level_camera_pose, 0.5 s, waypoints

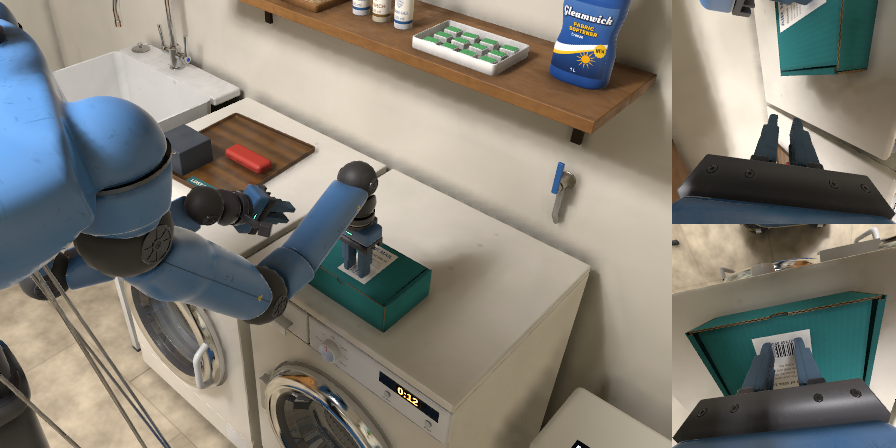R 51 952 1082, 2 100 2, -73 0 68, 30. L -106 884 1182, 64 50 58, -51 84 -17, 19. Base. Camera 1887, 0 61 79, 100 -1 0
R513738521502600502427500568030 L473721545564550558449584483019 B500500500

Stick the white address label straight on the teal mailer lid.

R519726514507599513420497560048 L464711550562558553446581475058
